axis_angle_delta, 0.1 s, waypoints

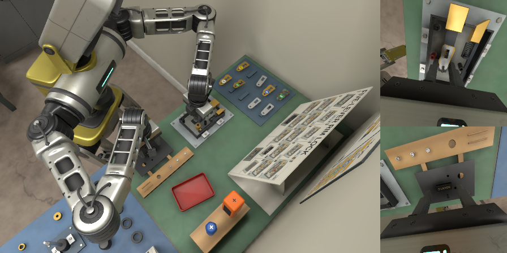R 249 -106 51, 0 0 -100, -49 -87 0, 61. L 369 82 25, -6 3 -100, 86 -50 -6, 26. Base. Camera 551 -396 896, -20 43 -88, 95 31 -6

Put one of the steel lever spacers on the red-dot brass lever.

right position: 0.0 0.0 0.0; rotation: 0.20 0.50 -0.84 0.6
left position: 0.0 0.1 2.1; rotation: -0.37 -0.93 0.00 0.7
base: 0.0 0.0 0.0
